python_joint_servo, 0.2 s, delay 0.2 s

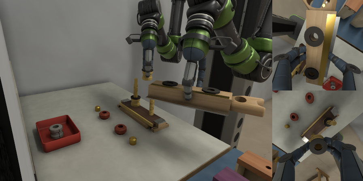R joints -20 -1 131 17 -94 159, 426 -58 1045, -1 0 -100, -67 -74 1, 31, tips 0 -24 145, 12 24 146, -12 23 146. L joints -9 8 124 -16 -103 -157, 485 178 1051, -13 -5 -99, 92 36 -14, 51, tips 0 33 145, 12 -35 146, -12 -35 146. Torso joints 707. Base. Camera 884 429 1203, -60 -73 -34, -78 63 2
right.servo_j([-0.356, -0.010, 2.294, 0.301, -1.646, 2.784])
right.gripper.move(0.031)
right.move_thumb(0.000, -0.024, 0.145)
right.move_index(0.012, 0.024, 0.146)
right.move_middle(-0.012, 0.023, 0.146)
left.servo_j([-0.156, 0.142, 2.156, -0.279, -1.795, -2.745])
left.gripper.move(0.051)
left.move_thumb(0.000, 0.033, 0.145)
left.move_index(0.012, -0.035, 0.146)
left.move_middle(-0.012, -0.035, 0.146)
torso.move(0.707)
base.move(0.000, 0.000, 0.000)

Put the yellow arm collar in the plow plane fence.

right.servo_j([-0.448, 0.029, 2.243, 0.250, -1.608, 2.849])
right.gripper.move(0.016)
right.move_thumb(0.000, -0.017, 0.143)
right.move_index(0.012, 0.016, 0.145)
right.move_middle(-0.012, 0.017, 0.145)
left.servo_j([-0.157, 0.143, 2.159, -0.280, -1.799, -2.746])
left.gripper.move(0.036)
left.move_thumb(0.000, -0.007, 0.129)
left.move_index(0.012, 0.000, 0.133)
left.move_middle(-0.012, 0.000, 0.134)
